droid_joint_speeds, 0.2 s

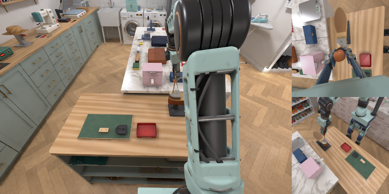R joints -16 29 -18 82 -4 60 84, 620 -26 347, 19 -21 -96, -97 -16 -16, 31. Torso joints 445. Base. Camera 2 137 765, 72 1 -69, 2 -100 0

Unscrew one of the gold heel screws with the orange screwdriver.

[-0.10, 0.38, -0.36, -0.58, 0.41, 0.61, 1.75, 1.00, 0.000, 0.000, 0.000, 0.00]
